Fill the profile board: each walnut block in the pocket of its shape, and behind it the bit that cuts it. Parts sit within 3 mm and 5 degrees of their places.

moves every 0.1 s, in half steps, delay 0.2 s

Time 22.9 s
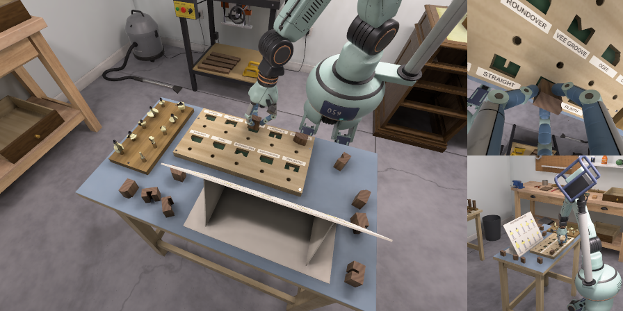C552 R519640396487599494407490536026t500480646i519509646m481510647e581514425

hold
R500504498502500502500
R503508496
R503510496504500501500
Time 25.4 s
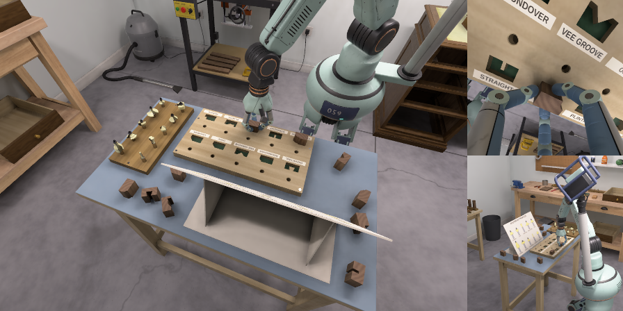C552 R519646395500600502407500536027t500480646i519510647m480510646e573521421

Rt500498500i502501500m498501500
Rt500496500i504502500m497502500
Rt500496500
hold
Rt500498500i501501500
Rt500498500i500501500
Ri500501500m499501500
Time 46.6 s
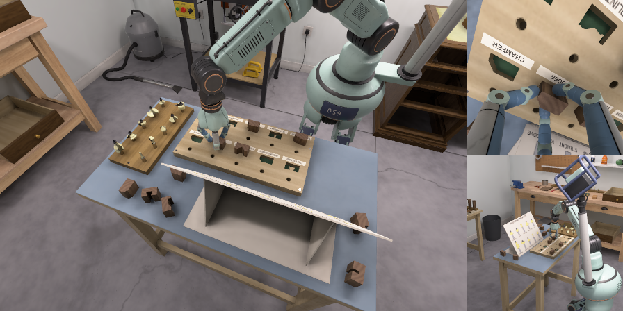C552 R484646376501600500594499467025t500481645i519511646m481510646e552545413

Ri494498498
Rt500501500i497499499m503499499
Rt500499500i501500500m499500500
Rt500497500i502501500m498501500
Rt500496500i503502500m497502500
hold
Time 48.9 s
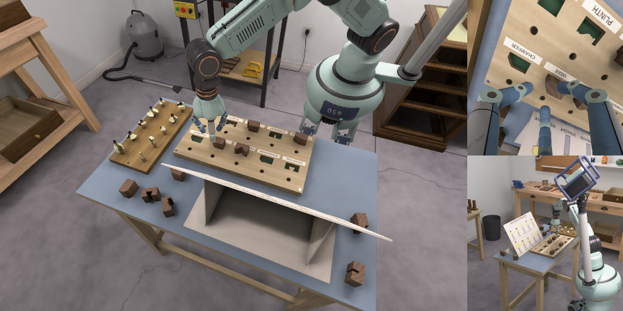C552 R478633377497600497595502467042t500471646i525514646m475515646e553541416

R396504469491500521500
R409520436490500525500
R434528408490500525500
R464530399490500523500
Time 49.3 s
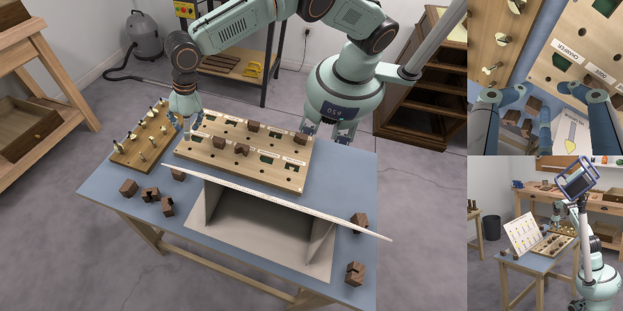C552 R458633370484598491594513467043t500471646i525515646m475515646e544556415

R487528407491500519500
R500520429491500515500
R502516452494500511500
R503510472
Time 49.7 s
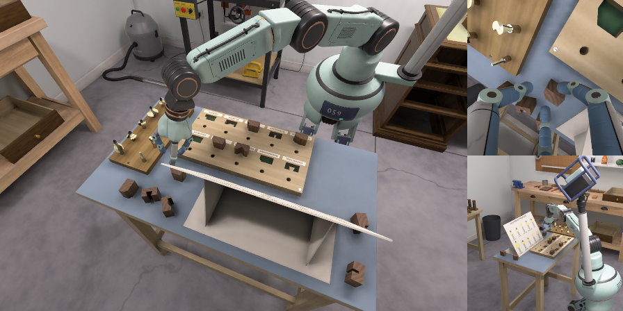C552 R454638351471595485591523466043t500471646i525515646m475515646e544568408

hold
hold
hold
R500510500500502502500
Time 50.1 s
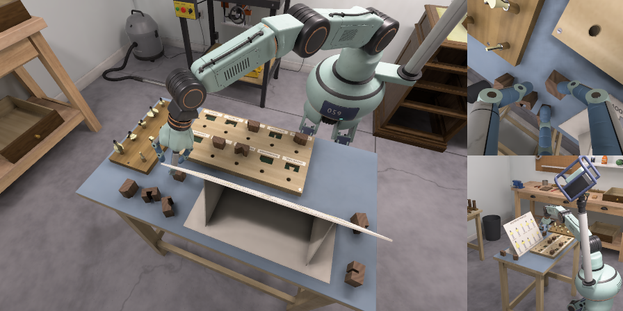C552 R454639348469594484591524466043t500471646i525515646m475515646e545569406

R500520500
R500530500500502502500
R500534500
R500532500
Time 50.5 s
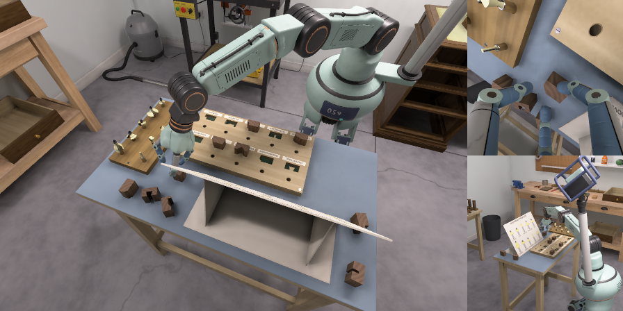C552 R454643348468593484590525464043t500471646i525515646m475515646e545569406

R500522500t500505500i495497500m505497500
R500516500t500501500i498499500m502499500
R500510500t500505499i494496498m506496498
Rt500504500i496498500m504497500
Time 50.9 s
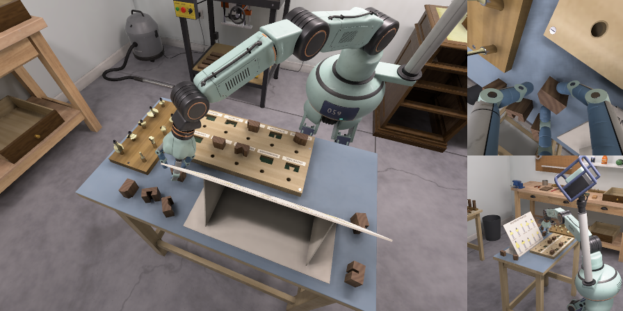C552 R454648348467593485590525464037t500473646i523513646m477513647e545571405

hold
Rt500503501i502501501m498501501
Rt500504500
Rt500502499i496498498m505498498
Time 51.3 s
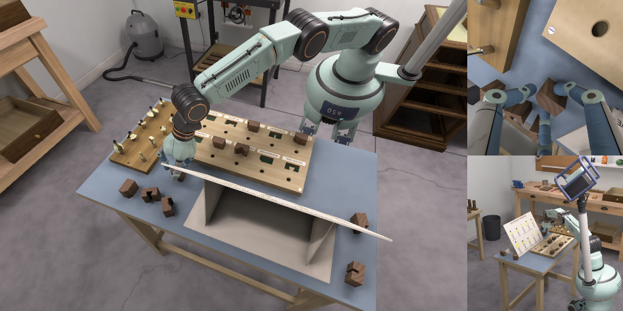C552 R454649348467593484590526464031t500477646i521512647m479511647e545572405

Rt500504498i491495497m510495497
hold
hold
R500494500t500503499i493498498m507498498
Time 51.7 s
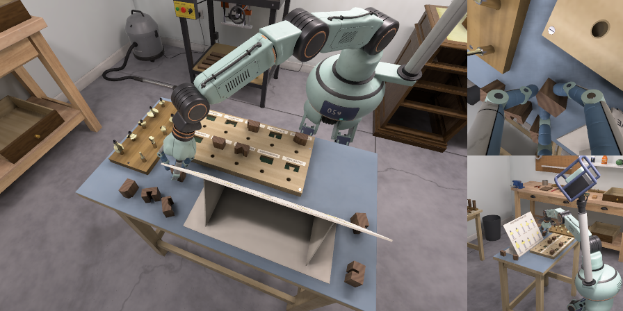C552 R454649348467593484590525464027t500480646i520510646m481510646e545572405

R500486502
R506474515500500502500
R511466532499500504500
R519462556499500506500
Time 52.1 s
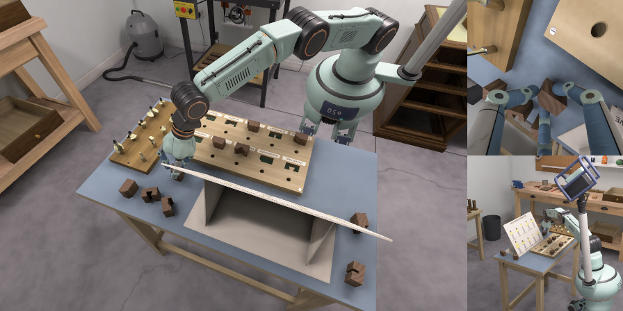C552 R454646349467593484590526464025t500481645i520510646m481509646e545568406

R526470575499500508500
R533480595498502510500i492498497
R539494606496502512500
R535500597498500510500
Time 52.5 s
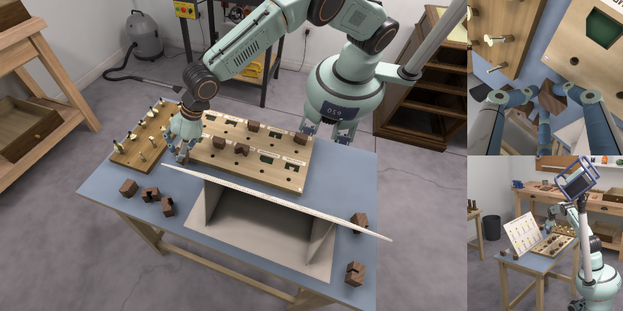C552 R459640365461590483588531463025t500481645i520510646m482509646e552545413

R529502580499500506500
R521502556499502504500
R514502539t500501499
R507502517
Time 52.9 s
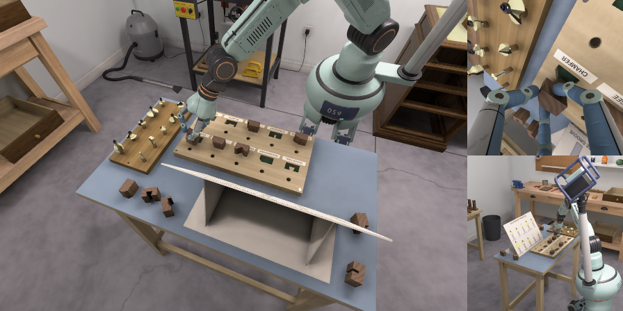C552 R465639382455587481585536462025t500481645i520510646m481509646e558533420

R501502506502500500500t500501500
hold
Rm507499497
hold
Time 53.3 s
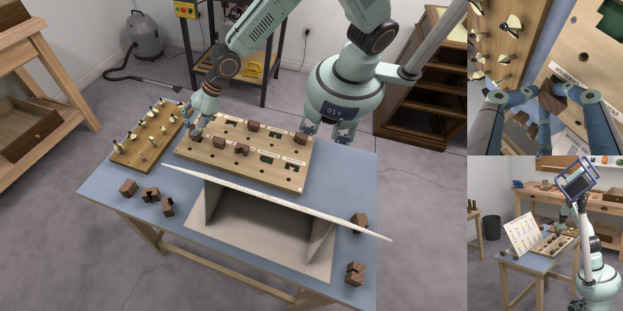C552 R465640385454587482585537462025t500481645i520510646m481509646e558532421

R500502498503498494500
R499504496504496490500
R499506496506496489500
R498506498506496489500
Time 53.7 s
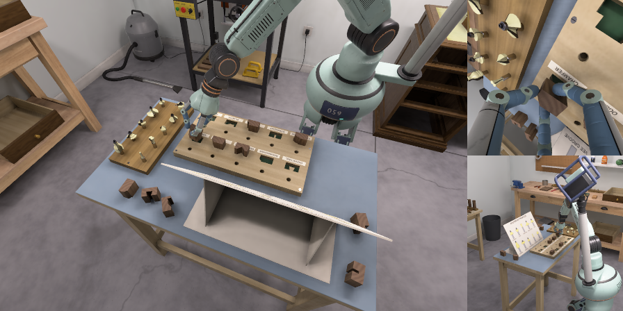C552 R465640384458589483587534464025t500481645i520510646m482509646e557533421

R499506496506496489500
R499506496504496488500m507500498
R500508498503498492500
R500506500
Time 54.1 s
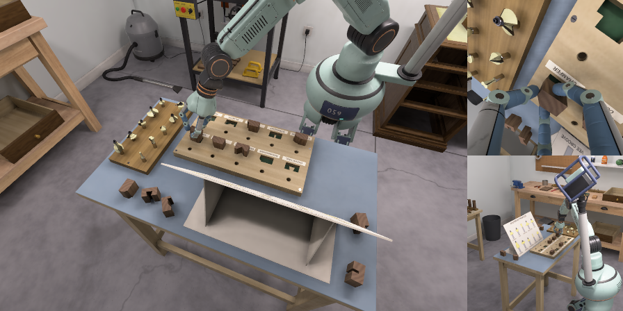C552 R465642383466593485590528468025t500481645i520510646m482509646e555536420

R500504500
R502504500t500500499
R504504503
R506502503i491498497
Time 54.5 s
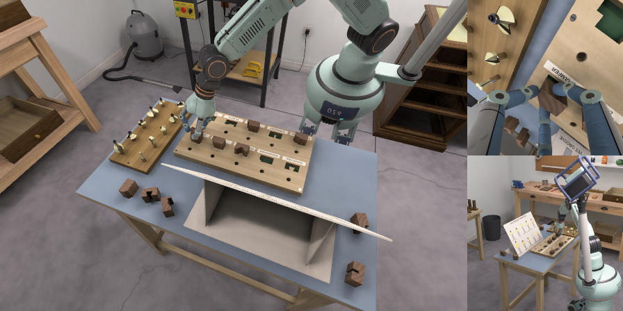C552 R465643383467593486591528468025t500481645i520510646m482510646e554537420

R504504501504500499500t500501500
R501504496507500497500
R497506493509500495500i492499497
R497508493509500493500t500501500
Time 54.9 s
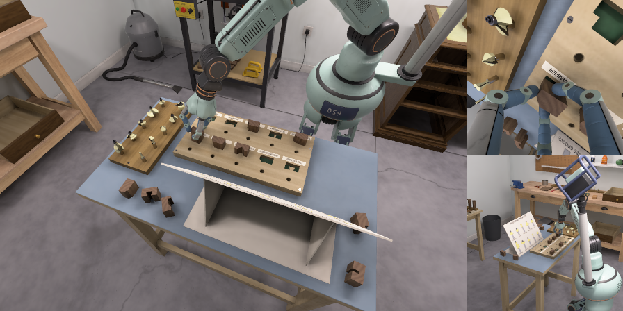C552 R466643384468594488591527469025t500480645i519509646m482509646e554538419

R497510495508500491500m506500498
R496512497502500488500
R496514499500500488500
R494514499498502489500
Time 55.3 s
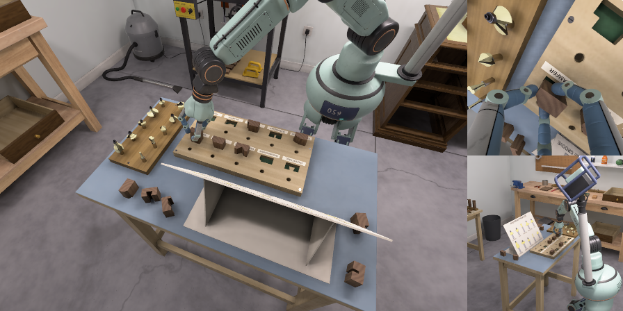C552 R465645383474596493593523470025t500480646i520508646m482509645e551542418

R496514499498500489500
hold
hold
hold
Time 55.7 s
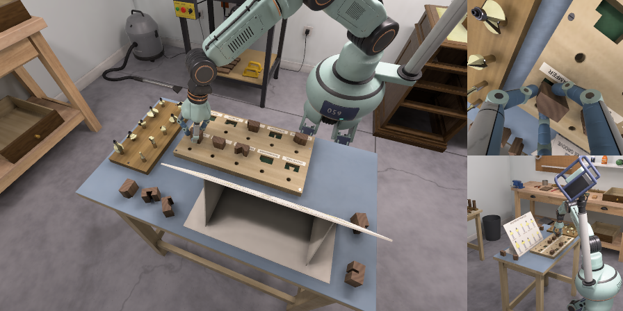C552 R465646383480598492594517470025t500480646i519509645m482509645e549545419

R498498500
R500492500
R500488500506502501500
R502488502512502502500
R502490502516502503500
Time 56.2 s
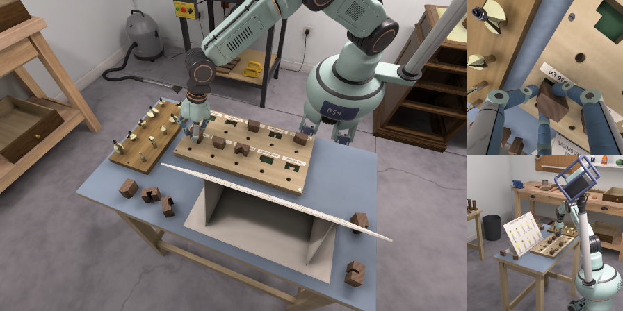C552 R465645383480598492594517470025t500480646i519509645m481509646e549545418

R500490500516502501500
R500494500
R500498500504500501500
hold
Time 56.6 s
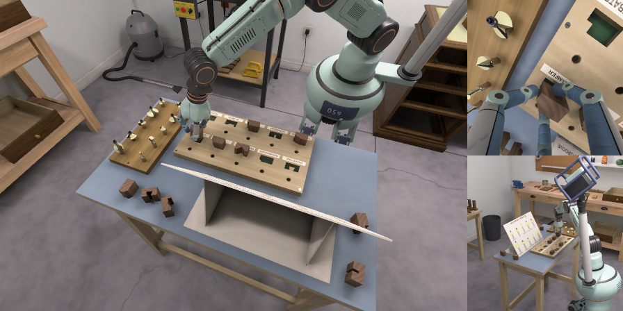C552 R465643384479598503593521470025t500480646i519510645m481509646e550546416

R500500500
hold
R500504502496498499500
R500508502494496499500
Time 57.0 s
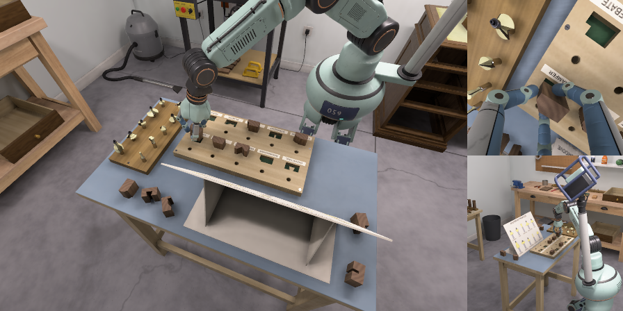C552 R465643384479598504593522471025t500480646i519510645m481509646e550546416

R498508502
R500508500
R500506500
R502504500
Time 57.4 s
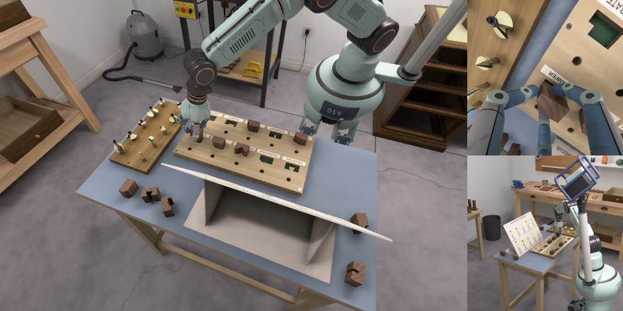C552 R465644384479598501594520472025t500480646i519510645m481509646e549546417

hold
R504500503
R504502501502500498500
R500504498507500497500
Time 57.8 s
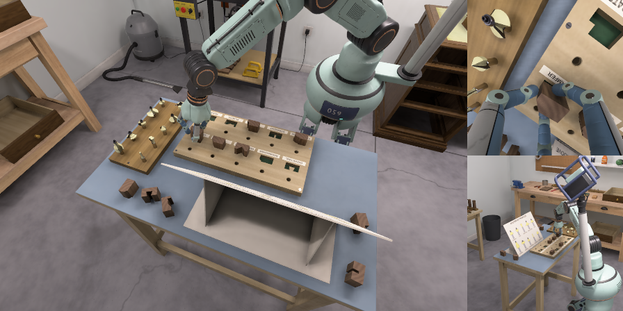C552 R465645384479598501594520472025t500480646i519510645m481509646e549546417

R499506496509500495500
R499504496509500493500
R496506497508500491500
R496510497502500488500
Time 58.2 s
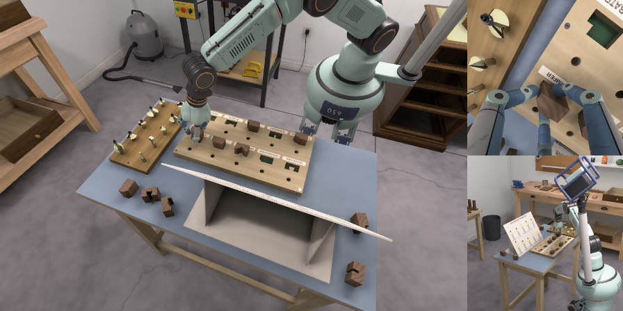C552 R465646384482598506594519473025t500480646i519510645m481509646e548550415

R496512499500500488500
R496512501498500489500
R498510502498502489500m508500498
R498508502m507500498
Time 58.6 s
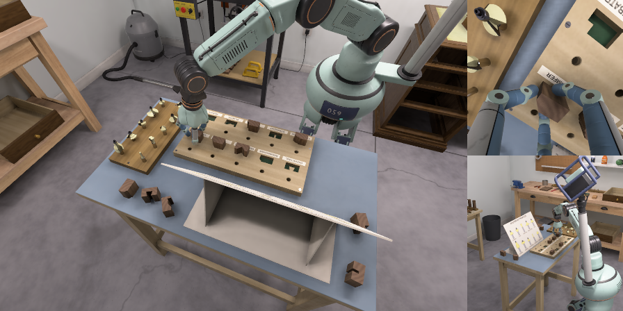C552 R465648384490599508596512473025t500480646i519510645m481509646e544556415

hold
hold
R500500500502500502500
hold
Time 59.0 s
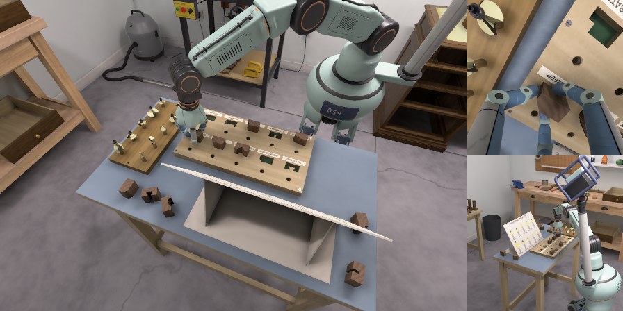C552 R465648383493600507596508472025t500480646i519510646m482509645e543559415

R502502500500500502500
hold
hold
Ri491499497
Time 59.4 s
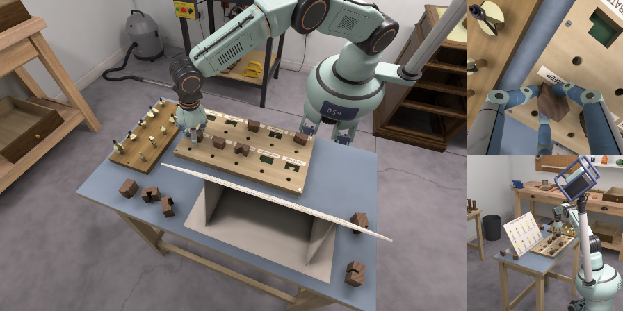C552 R465648384492599507596510472025t500480646i519510646m481509645e544557415

R500502500502498502500i495499499m504500500
Rt500501500i499500500m501500500
R502502502t500498500i502501500m498501500
Rt500496500i502502500m497502500
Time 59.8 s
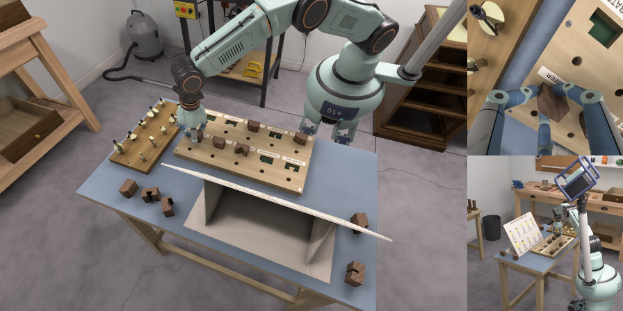C552 R465648384491599507596511473026t500480646i520510646m481509646e544557415

hold
Ri501501500
Rm498502501
Rm498503501
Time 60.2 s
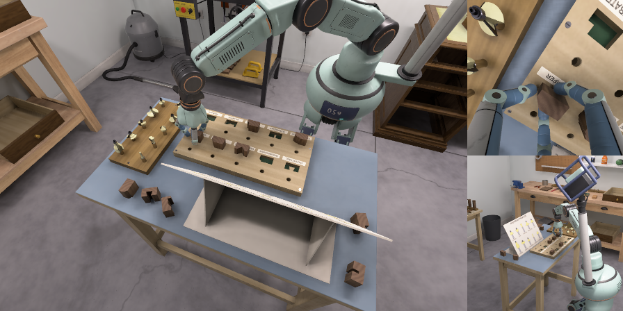C552 R465648384491599507596511473031t500476646i522511646m480509645e544556415

Rm497503501
hold
Rm497504501
hold
Rm497504502
hold
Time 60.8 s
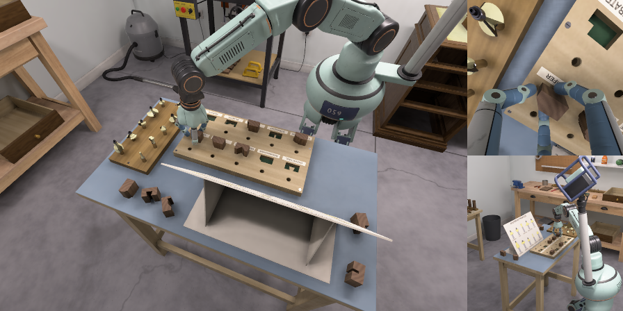C552 R465648384491599507596511473032t500476646i522511646m479510645e544556415

Rm497503502
R500500498
R500494498
R498486500
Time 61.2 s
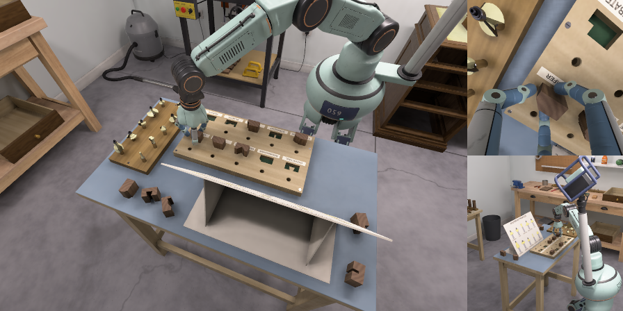C552 R465648384491599507596511473032t500476646i522511646m479511645e544556415

R498476500500500502500t500499500m499500500
R500468500t500498501i500501500m501500500
R500462500
R505462495500502500500t500495501i503503501m498502500
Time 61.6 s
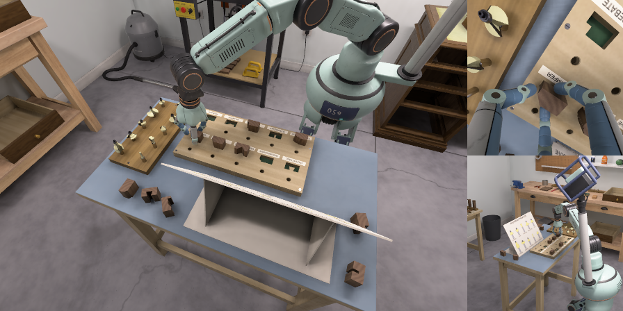C552 R465644384490599507596511473035t500476646i522511646m476513647e545554416

R516468486498508500500
R533478471498512500500
R550492457496516499500
R566500444494522501500i501501500
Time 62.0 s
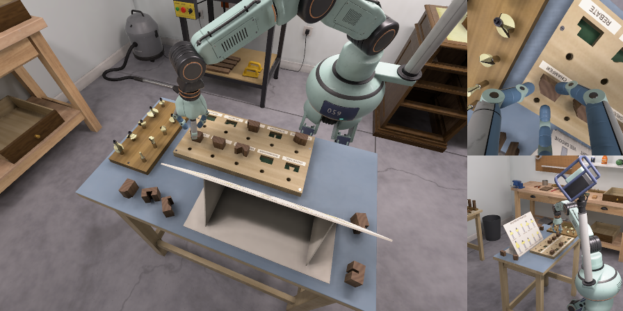C552 R467637382490599506595511469041t500471647i524514647m475514647e548549415

R579502436494528501500
R591502428492532501500
R595502427492532501500
R599502427492532499500
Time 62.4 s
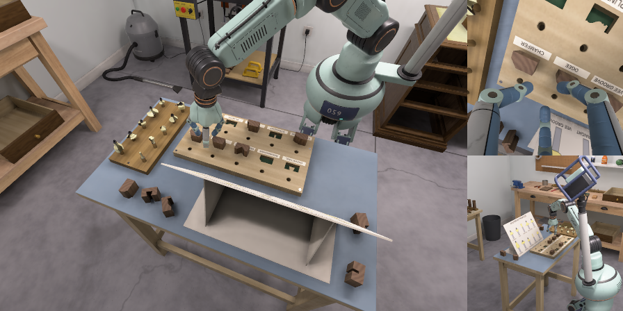C552 R483637369490599504587510453043t500471647i525515647m474515647e558541410

R599502431492532499500
R599504429490532498500
R598504433490532498500
R600504435492532497500
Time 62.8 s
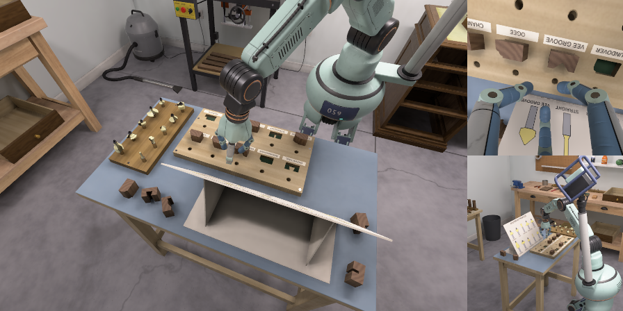C552 R504637354490600500573507432043t500471647i525515647m474515647e569534405

R602502436492532497500
R604502436490532496500
R603504440490532496500
R605504442492532497500
